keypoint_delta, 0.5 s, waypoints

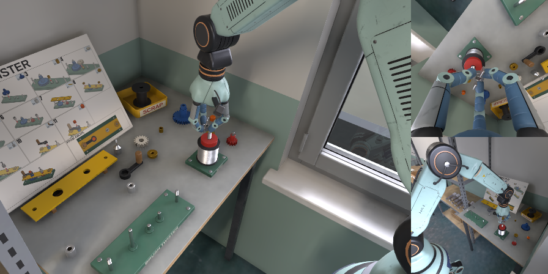R 37 518 637, -2 100 0, -95 -2 30, 15, tips 0 -15 146, 11 7 146, -16 9 146. Base. Camera 660, 5 66 75, 100 -7 0

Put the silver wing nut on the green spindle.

R511509506489499504516500495t500515493i484491490m518488489
